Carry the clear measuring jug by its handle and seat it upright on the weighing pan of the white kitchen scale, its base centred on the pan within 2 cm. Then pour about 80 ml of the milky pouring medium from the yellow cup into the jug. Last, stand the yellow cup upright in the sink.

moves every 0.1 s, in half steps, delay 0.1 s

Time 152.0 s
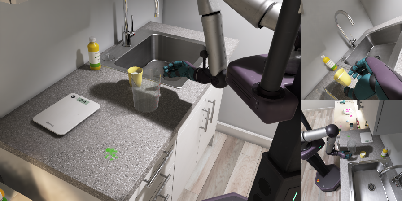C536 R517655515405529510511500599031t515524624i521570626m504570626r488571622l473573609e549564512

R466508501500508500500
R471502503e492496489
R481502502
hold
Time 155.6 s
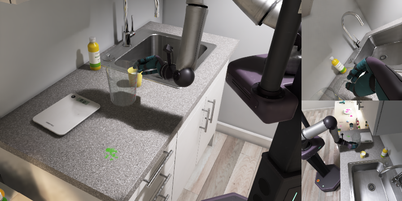C536 R481644506408529526527500596005t515535625i520556625m504555625r488552623l472551609e544553500

R388494460498514499500
R387494462498514499500
R389494463499514502500
R389494463499512502500
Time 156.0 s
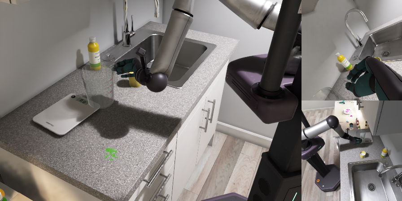C536 R460643500411529534535500594005t515535625i520556625m504555626r488552623l472551609e537559492

R391494462499512502500t503525490i500487495m500494497r501494497
R396496462500512500500
R405502467500510500500
R416508471499508502500
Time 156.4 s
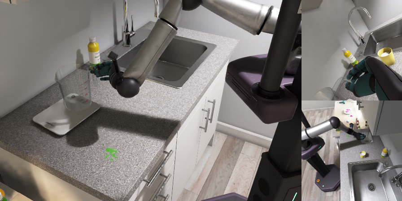C536 R444643495413530540541500591005t515535625i522555626m504555625r488552622l472551609e530569482

R438510477499506502500
R459508483
R478504491
hold
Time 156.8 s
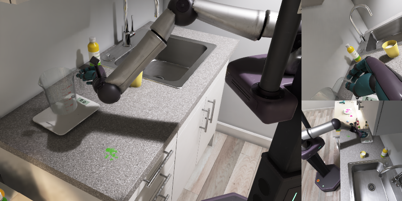C536 R434645492414529542544500590005t515535625i522555626m504555625r488552622l472551609e527577476

hold
hold
hold
R505502498497500501500
